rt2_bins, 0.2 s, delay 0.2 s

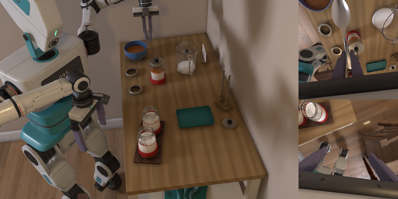R 371 -98 262, 0 0 -100, 21 -98 0, 128. L 132 566 240, 19 -24 -95, 80 60 1, 13. Base. Camera 1076 -584 1163, -48 56 -67, 80 59 -8

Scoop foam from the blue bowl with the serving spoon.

0 128 128 128 128 128 128 0 128 128 128 128 128 128 255 128 128 140
